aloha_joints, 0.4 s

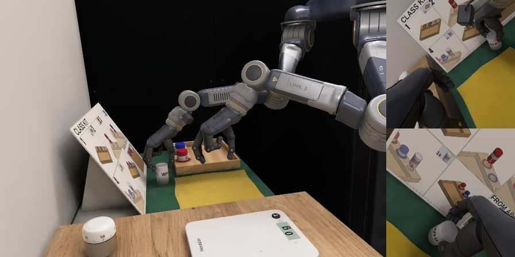R joints -44 57 63 51 -46 -50 -5, 662 -19 61, 0 0 -100, 100 6 0, 40, tips 15 18 124, 23 73 125, 6 73 125, -10 41 66, -21 39 60. L joints 53 52 -80 105 32 -77 37, 516 181 144, 0 0 -100, -100 9 0, 60, tips 15 -10 125, 24 -84 125, 6 -84 125, -10 -40 66, -21 -39 59. Torso joints 683. Base. Camera 681 945 422, -14 -96 -24, -99 16 -7
[0.931, 0.907, -1.404, 1.830, 0.557, -1.339, 0.641, 0.62, 0.015, -0.010, 0.125, 0.024, -0.084, 0.125, 0.006, -0.084, 0.125, -0.010, -0.040, 0.066, -0.021, -0.039, 0.059, -0.764, 0.994, 1.105, 0.886, -0.799, -0.869, -0.084, 0.42, 0.015, 0.018, 0.124, 0.023, 0.073, 0.125, 0.006, 0.073, 0.125, -0.010, 0.041, 0.066, -0.021, 0.039, 0.060, 0.683, 0.000, 0.000, 0.000]

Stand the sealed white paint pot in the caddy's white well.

[0.932, 0.907, -1.404, 1.830, 0.557, -1.338, 0.641, 0.62, 0.015, -0.010, 0.125, 0.024, -0.085, 0.125, 0.006, -0.084, 0.125, -0.010, -0.040, 0.066, -0.021, -0.039, 0.059, -0.763, 0.991, 1.104, 0.883, -0.799, -0.864, -0.082, 0.22, 0.015, 0.023, 0.124, 0.024, 0.069, 0.124, 0.006, 0.069, 0.125, -0.010, 0.041, 0.065, -0.022, 0.039, 0.059, 0.683, 0.000, 0.000, 0.000]
